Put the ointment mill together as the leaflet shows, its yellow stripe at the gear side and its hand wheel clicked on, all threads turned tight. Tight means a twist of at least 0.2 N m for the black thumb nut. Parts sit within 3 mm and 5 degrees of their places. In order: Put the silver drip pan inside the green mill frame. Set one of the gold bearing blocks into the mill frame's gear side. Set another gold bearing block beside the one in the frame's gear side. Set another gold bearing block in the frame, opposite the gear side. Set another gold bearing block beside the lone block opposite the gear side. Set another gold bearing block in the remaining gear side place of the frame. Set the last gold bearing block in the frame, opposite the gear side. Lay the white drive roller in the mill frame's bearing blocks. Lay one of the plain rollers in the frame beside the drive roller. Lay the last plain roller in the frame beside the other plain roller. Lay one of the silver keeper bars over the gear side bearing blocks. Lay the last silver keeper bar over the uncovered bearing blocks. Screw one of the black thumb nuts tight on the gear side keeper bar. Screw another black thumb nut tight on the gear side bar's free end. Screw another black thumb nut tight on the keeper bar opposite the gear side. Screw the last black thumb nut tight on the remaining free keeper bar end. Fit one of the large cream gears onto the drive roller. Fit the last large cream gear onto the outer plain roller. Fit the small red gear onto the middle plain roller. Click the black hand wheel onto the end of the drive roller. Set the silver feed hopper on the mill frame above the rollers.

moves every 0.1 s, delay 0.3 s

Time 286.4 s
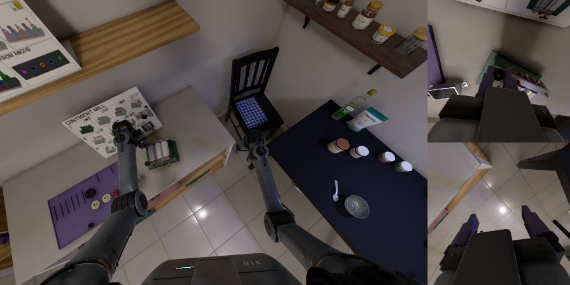C569 R547709315500600500600500506094e560650225 L393706325501600499587500549025e425640241

L499500499500558500500
L499500499500559500500
L499500499500559500500
L499500499500559500500
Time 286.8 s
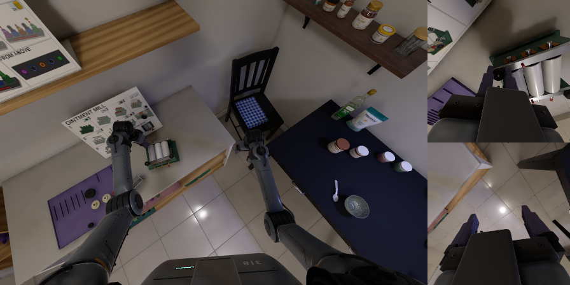C569 R547709315500600500600500506094e560650225 L393706325500600499593500463025e421639241

L498500499500559500500
L498500499500559500500
L498500500500559500500
L498500500500559501500
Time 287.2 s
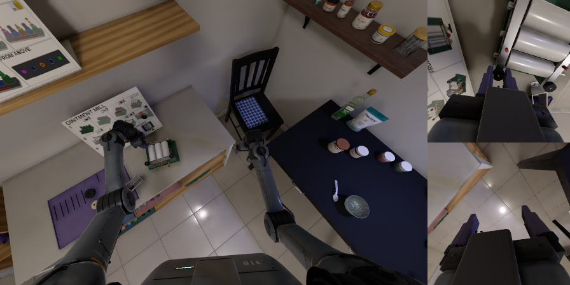C569 R547709315500600500600500506094e560650225 L393706325500600500530500405025e415636243

L498500500500558501500
L498500500500558501500
L498500500500555500510
L498500500500534500500
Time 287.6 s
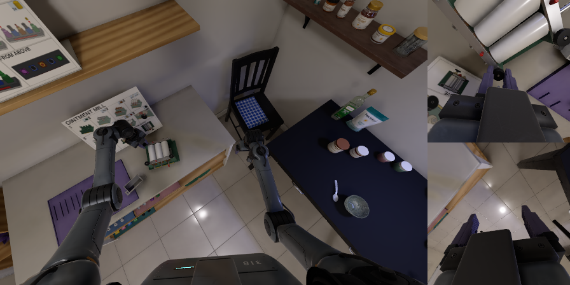C569 R547709315500600500600500506094e560650225 L393707325500600500444500417025e407630247

L499500500500512501500
hold
hold
L499500501
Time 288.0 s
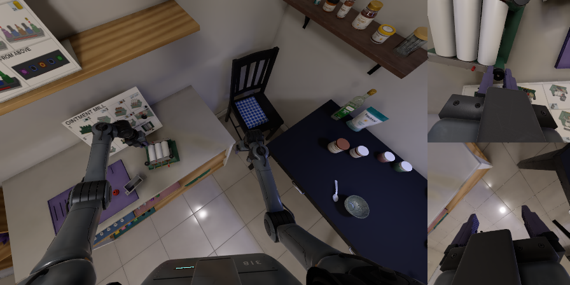C569 R547709315500600500600500506094e560650225 L393707325500600500406500466025e401624250

hold
hold
hold
L500500500500475500500e507507496
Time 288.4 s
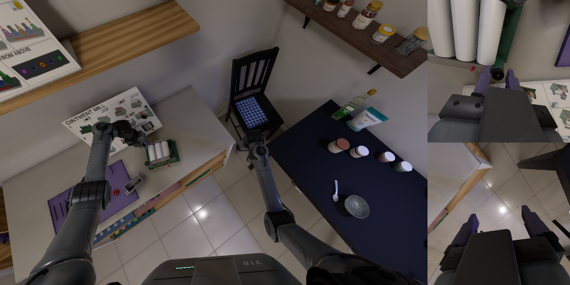C569 R547709315500600500600500506094e560650225 L393707325499600500406499467035e401624250

L500500500500450500500
L502501499500442500500
L500500500500442500500
L500500500500442500500e518516491
L500500500500442500500
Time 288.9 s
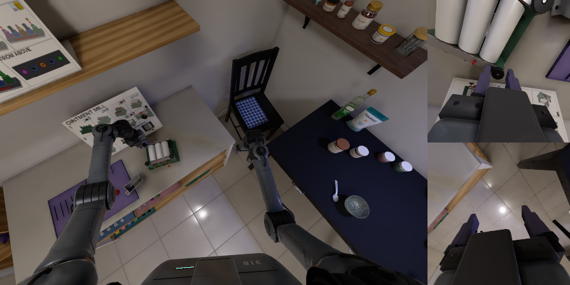C569 R547709315500600500600500506094e560650225 L393707325499600500425499434035e404627249

L501501499500442500500
L500500500500442501500
L500500500500442501500
L500500500500442500500
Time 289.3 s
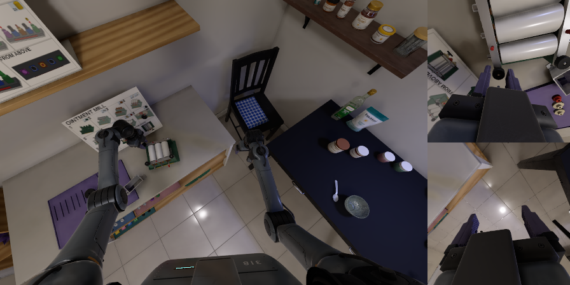C569 R547709314500600500600500506094e560650225 L393707325500600499503499400035e411633245

L500500500500442500500
L500500500500442501500
L501500500500442501500
L500500501500442500500
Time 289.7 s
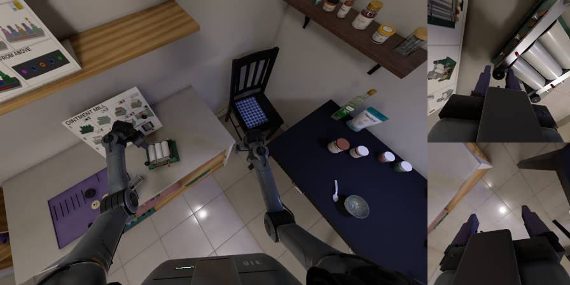C569 R547709315500600500600500506094e560650225 L393707325501600499580499440035e418638242

L500500501500442500500
L499500500500442501500
L500500500500442501500
L500500500500442500500
